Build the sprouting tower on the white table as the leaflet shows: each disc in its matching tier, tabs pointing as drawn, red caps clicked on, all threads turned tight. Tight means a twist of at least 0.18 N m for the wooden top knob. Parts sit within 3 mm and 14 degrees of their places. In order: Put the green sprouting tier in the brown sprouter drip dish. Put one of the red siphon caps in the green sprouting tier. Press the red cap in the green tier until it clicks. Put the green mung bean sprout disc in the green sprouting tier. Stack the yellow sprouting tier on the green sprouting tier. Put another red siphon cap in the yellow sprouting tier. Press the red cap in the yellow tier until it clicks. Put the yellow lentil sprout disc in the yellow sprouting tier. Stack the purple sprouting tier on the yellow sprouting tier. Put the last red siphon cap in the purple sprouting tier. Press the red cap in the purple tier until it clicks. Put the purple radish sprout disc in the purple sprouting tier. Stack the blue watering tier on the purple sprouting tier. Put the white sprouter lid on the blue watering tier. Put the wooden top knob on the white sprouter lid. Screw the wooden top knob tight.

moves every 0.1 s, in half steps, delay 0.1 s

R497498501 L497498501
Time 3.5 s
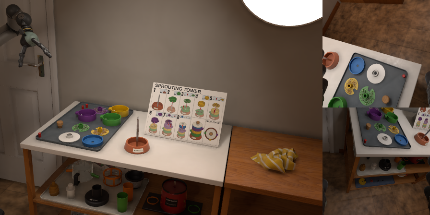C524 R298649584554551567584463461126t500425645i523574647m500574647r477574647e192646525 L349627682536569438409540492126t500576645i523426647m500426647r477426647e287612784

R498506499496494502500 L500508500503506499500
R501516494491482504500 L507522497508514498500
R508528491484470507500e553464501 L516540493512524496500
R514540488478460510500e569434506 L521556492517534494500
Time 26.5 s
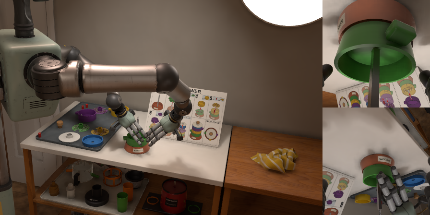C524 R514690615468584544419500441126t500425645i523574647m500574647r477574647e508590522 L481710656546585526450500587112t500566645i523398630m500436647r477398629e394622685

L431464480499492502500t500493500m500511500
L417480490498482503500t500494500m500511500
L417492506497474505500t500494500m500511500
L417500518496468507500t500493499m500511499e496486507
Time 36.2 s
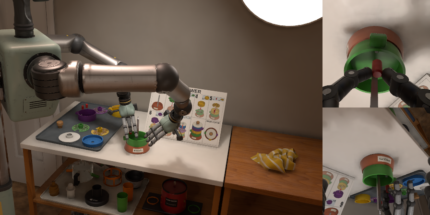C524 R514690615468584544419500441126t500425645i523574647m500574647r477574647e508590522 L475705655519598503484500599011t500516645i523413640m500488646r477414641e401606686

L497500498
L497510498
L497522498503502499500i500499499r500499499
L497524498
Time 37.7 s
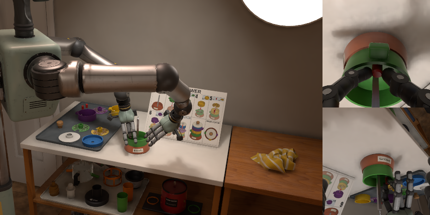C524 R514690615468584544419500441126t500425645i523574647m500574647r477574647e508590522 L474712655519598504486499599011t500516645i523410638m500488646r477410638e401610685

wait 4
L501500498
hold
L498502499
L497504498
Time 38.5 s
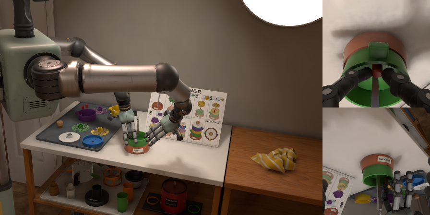C524 R514690615468584544419500441126t500425645i523574647m500574647r477574647e508590522 L475713655519598504485499599011t500516645i523410638m500488646r477410638e401610685

L497504498
L498502499
hold
L498500499
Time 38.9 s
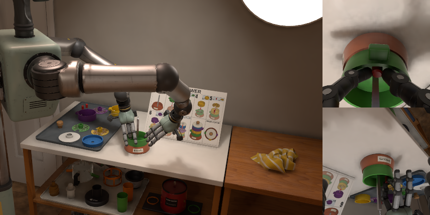C524 R514690615468584544419500441126t500425645i523574647m500574647r477574647e508590522 L475714655519598504485499599011t500516645i523410638m500488646r477410638e401611684

hold
hold
Lt500498500m500503499
Lt500499500m500501500
Lt500501500m500499500
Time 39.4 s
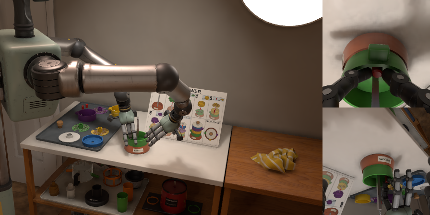C524 R514690615468584544419500441126t500425645i523574647m500574647r477574647e508590522 L475714655519598504486499599011t500517645i523410638m500488646r477410638e401611684

hold
Lt500501500m500499500
Lt500501500m500499500
Lt500502500m500498500
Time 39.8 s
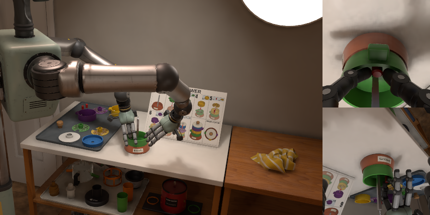C524 R514690615468584544419500441126t500425645i523574647m500574647r477574647e508590522 L475714655519598504486499599013t500518645i523410638m500486646r477410638e401611684

Lm500497500
hold
hold
L498496499
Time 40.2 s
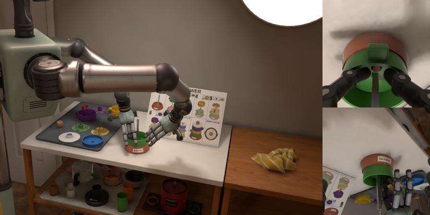C524 R514690615468584544419500441126t500425645i523574647m500574647r477574647e508590522 L475714655519598504485499599016t500519645i523410638m500485646r477410638e401611684

L497488501m500498500
L497480501m500499500e504486500
L497482501i500495496r500495496
Li500492494m500499501r500491494
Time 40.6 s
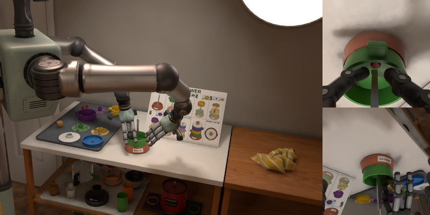C524 R514690615468584544419500441126t500425645i523574647m500574647r477574647e508590522 L475711655519598504486499599018t500520645i523410638m500483646r477410638e401610685

L498498499i500492494r500491494
Lr500493494
Lt500498500i500494496m500501500r500496496
L498500499t500494500m500505500
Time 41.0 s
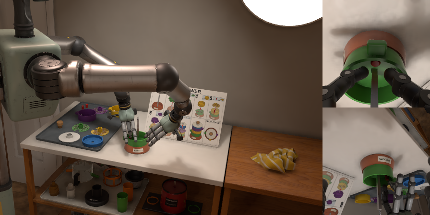C524 R514690615468584544419500441126t500425645i523574647m500574647r477574647e508590522 L475711655519598504486499599019t500520645i523402632m500482647r477400632e401609685

L498502499
L498502499t500494500m500505500
L498502499t500494500m500506500
L498502499t500494500m500506500
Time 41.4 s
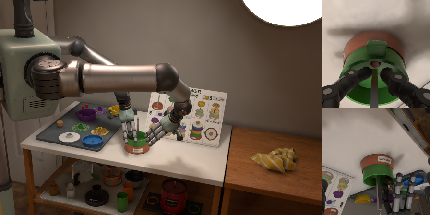C524 R514690615468584544419500441126t500425645i523574647m500574647r477574647e508590522 L475711655519598504486499599008t500514645i523397629m500487647r477402633e401609685

L498502499t500494500m500506500
Lt500494500m500506500
L498502499t500495498m500508497r500496497
L498504499t500487494i500503503m500519490r500499499
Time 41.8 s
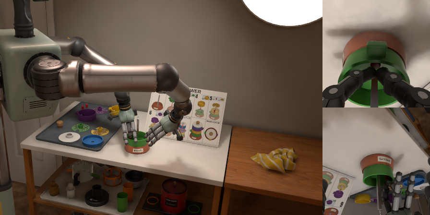C524 R514690615468584544419500441126t500425645i523574647m500574647r477574647e508590522 L475712655519598504486499599000t500508645i523397629m500493647r477402633e401609685

L497504498t500485493i500508506m500522488r500504503
L497506498t500492497i500508506m500512495r500507505
L498508499t500498499i500506505m500505498r500506505
L497512501i500507505m500504498r500507505
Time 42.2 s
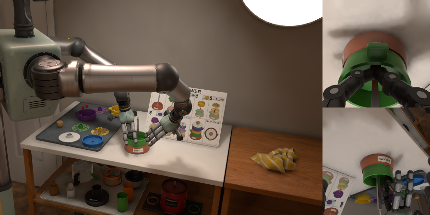C524 R514690615468584544419500441126t500425645i523574647m500574647r477574647e508590522 L475713655519598504486499599000t500507645i523405635m500495646r477405635e402610684

L497514501t500498498r500505503
L497514501i500501501m500503499r500501500
Lt500497498i500501500r500500499
Lt500493497i500499499m500507498
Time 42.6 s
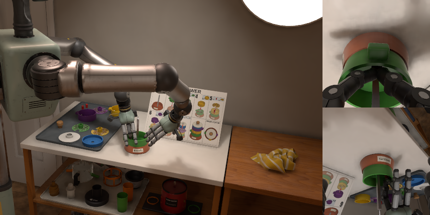C524 R514690615468584544419500441126t500425645i523574647m500574647r477574647e508590522 L475714655520598504486499599000t500509645i523408638m500496645r477410639e402611684

Lt500486493i500499499m500518491r500501501
L496512502502498501500t500479488i500503502m500528483r500504503
Lt500479489i500506504r500505503
Li500507504r500507504
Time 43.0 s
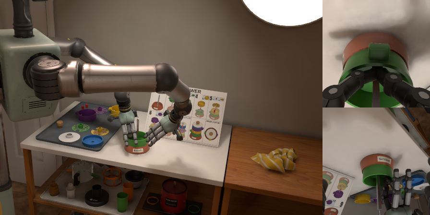C524 R514690615468584544419500441126t500425645i523574647m500574647r477574647e508590522 L475714655519598505485498599000t500508644i523410639m500496644r477411640e402611684

L495506504i500505503m500527485r500506503
L495488504t500489494i500498499m500517491r500498499
L489466503t500508500i500488492m500494500r500489493
L466448498501494498500t500519501i500487491m500479502r500487491
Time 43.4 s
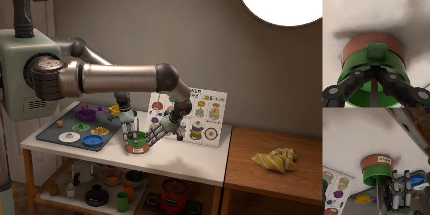C524 R515690615468584544419500441126t500425645i523574647m500574647r477574647e508590522 L474712655519598505485498599000t500507644i523413641m500495645r477415642e402610684

L436446501499486497500i500489492m500477502r500487491
L419468519501466494500t500517501i500491493r500491493
L419490538503446490500i500494495e433496530
L422506544504438489500r500496497e437504523
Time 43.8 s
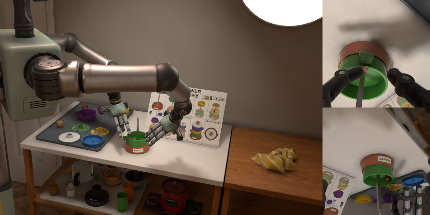C524 R514690615468584544419500441126t500425645i523574647m500574647r477574647e508590522 L461704658521597509466498594033t500525645i523400631m500474647r477401632e391606690

L428508546504438489500t500503500r500497498e443508517
L428508546508438491500e456510511
L428508546510436492500e467508508
L428508546511436490500
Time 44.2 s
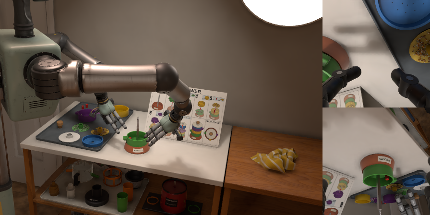C524 R514690615468584544419500441126t500425645i523574647m500574647r477574647e508590522 L445706669521595524427499569039t500529645i523398630m500472647r477397629e378607694

L429508544511436493500
L429508544510436494500e507488500
L431506545512436496500e526470499
L433506546514436497500e537466497
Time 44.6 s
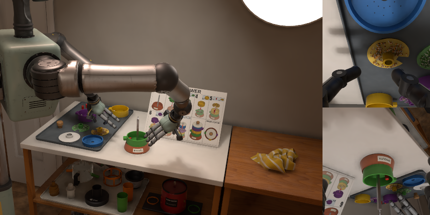C524 R514690615468584544419500441126t500425645i523574647m500574647r477574647e508590522 L430708680511592539404500527039t500529645i523398630m500472647r477397629e374608695

L433508546513436498500e542466492
L432506548513436501500e536474494
L432506548512436503500e527486493
L437514544512440503500e516502496
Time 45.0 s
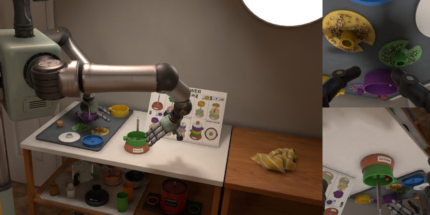C524 R514690615468584544419500441126t500425645i523574647m500574647r477574647e508590522 L415710690490587548402500479039t500529645i523398630m500472647r477397629e381601695

L444522539510448503500
L461532526507466504500
L479534511503484502500
L493520500502494501500
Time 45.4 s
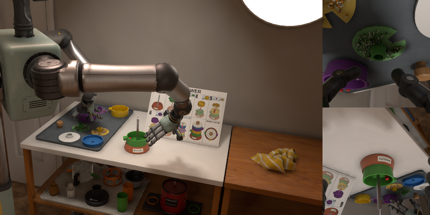C524 R514690615468584544419500441126t500425645i523574647m500574647r477574647e508590522 L404715698472584547414500449039t500529645i523398630m500472647r477397629e382603694

hold
L499498497
hold
L497500501
